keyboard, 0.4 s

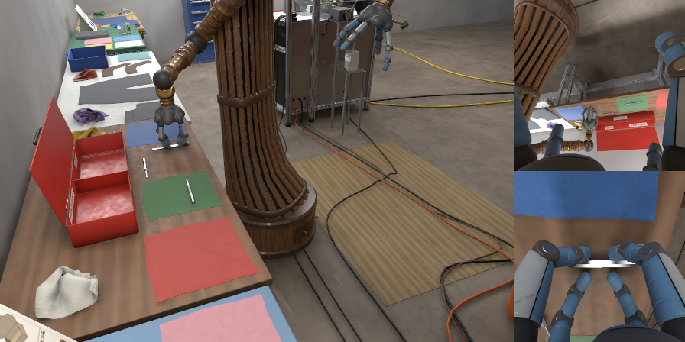R -386 726 1492, 0 100 0, 89 0 -46, 43, tips 0 -31 179, 31 0 179, 0 31 179, -31 0 178. L 373 358 1444, -34 94 -1, 69 25 -68, 195, tips 0 110 179, 146 0 157, 0 -110 179, -146 0 157. Base. Camera 1599, -2 51 86, 100 3 0

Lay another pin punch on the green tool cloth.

R> f2 s1 x7 thumb 0 5 0 index -5 0 0 middle 0 -5 0 ring 4 0 0
